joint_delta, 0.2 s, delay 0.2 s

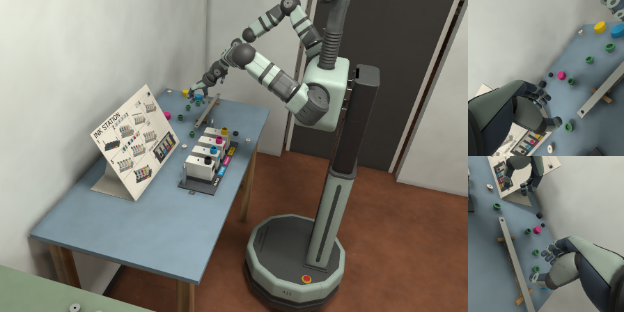R joints 140 27 9 104 1 -7 -46, 557 -230 996, 0 1 -100, 89 46 0, 36, tips 13 15 104, 18 64 105, 3 64 105, -11 64 102. L joints 119 -5 54 81 53 3 -4, 577 -31 988, -1 1 -100, -100 3 1, 36, tips 12 -15 104, 18 -64 105, 4 -64 105, -10 -64 102. Torso joints 758. Base. Camera 38 1474 1864, 18 -78 -59, -96 -28 7

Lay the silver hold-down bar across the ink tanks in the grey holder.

R464546452412528506562501t500499500i500499500m500500500r500500500 L418417466383472507493499t500500500i500501500m500500500 B500500500
